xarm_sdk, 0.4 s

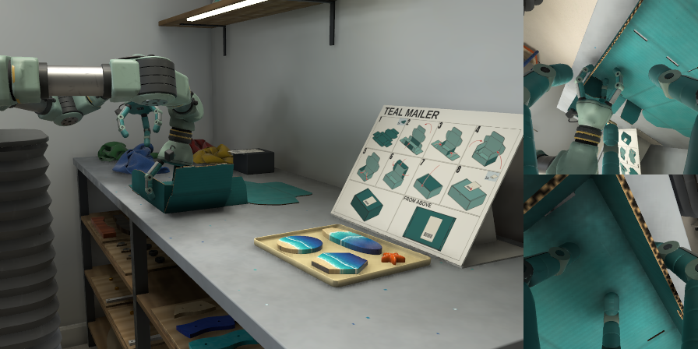R 497 -40 23, -24 -1 -97, -48 87 11, 66, tips 0 -42 147, 36 20 147, -34 21 146. L 491 163 170, -12 -56 -82, 42 72 -56, 83, tips 0 49 146, 43 -24 147, -43 -25 147. Base. Camera 83 -1383 330, 45 88 -18, 89 -46 0
right.set_servo_cartesian([496.9, -40.3, 22.9, 173.4, -12.2, -150.0])
right.set_gripper_position(393)
right.move_thumb(0.0, -41.7, 146.9)
right.move_index(36.0, 19.9, 146.6)
right.move_middle(-33.9, 20.7, 146.5)
left.set_servo_cartesian([490.6, 163.5, 170.0, -145.6, 8.5, 155.4])
left.set_gripper_position(494)
left.move_thumb(0.0, 49.1, 146.5)
left.move_index(42.6, -24.3, 146.9)
left.move_middle(-43.0, -24.6, 146.6)
base.move(0.0, 0.0, 0.0)

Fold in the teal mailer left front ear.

right.set_servo_cartesian([497.6, -41.1, 9.5, 172.4, -12.8, -149.6])
right.set_gripper_position(424)
right.move_thumb(0.0, -45.7, 148.2)
right.move_index(29.5, 18.6, 145.6)
right.move_middle(-45.5, 18.1, 147.5)
left.set_servo_cartesian([422.1, 180.0, 108.2, -124.4, 3.7, 173.1])
left.set_gripper_position(493)
left.move_thumb(0.0, 49.2, 146.5)
left.move_index(42.6, -24.3, 147.0)
left.move_middle(-42.8, -24.4, 146.5)
base.move(0.0, 0.1, 0.0)
